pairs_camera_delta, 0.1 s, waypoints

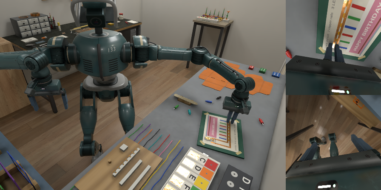R -389 50 791, -3 82 57, -99 6 -13, 110. L 432 126 919, -2 81 58, -94 -22 27, 9. Base. Camera 635, 3 -82 -57

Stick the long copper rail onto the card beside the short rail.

L: position x=+0 y=-3 z=-2 rotation rx=-0.2 ry=-0.1 rz=+0.2 grip=+1
